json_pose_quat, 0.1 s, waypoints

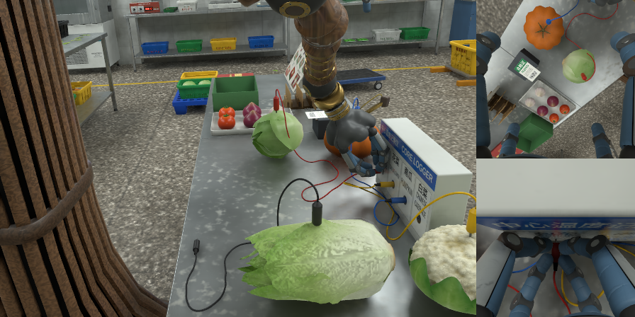R 760 124 74, 53 4 -85, -55 -74 -38, 20, tips 0 -20 177, 17 3 176, 1 19 176, -17 -1 176. L 665 385 456, 0 0 -100, 0 -100 0, 195, tips 0 110 179, 110 0 179, 0 -110 179, -110 0 179. Camera 478 -912 571, -7 91 -41, 100 5 -5
{"right": {"position": [0.760, 0.124, 0.074], "rotation": [0.115, -0.899, 0.338, -0.252], "gripper": 0.020, "thumb": [0.000, -0.020, 0.177], "index": [0.017, 0.003, 0.176], "middle": [0.001, 0.019, 0.176], "ring": [-0.017, -0.001, 0.176]}, "left": {"position": [0.665, 0.385, 0.456], "rotation": [0.001, 1.000, 0.000, -0.001], "gripper": 0.195, "thumb": [0.000, 0.110, 0.179], "index": [0.110, 0.000, 0.179], "middle": [0.000, -0.110, 0.179], "ring": [-0.110, 0.000, 0.179]}}

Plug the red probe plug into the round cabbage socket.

{"right": {"position": [0.760, 0.124, 0.075], "rotation": [0.141, -0.879, 0.330, -0.315], "gripper": 0.040, "thumb": [0.000, -0.030, 0.178], "index": [0.031, 0.001, 0.179], "middle": [-0.001, 0.029, 0.178], "ring": [-0.028, 0.001, 0.178]}, "left": {"rotation": [0.000, 1.000, 0.000, -0.001]}}
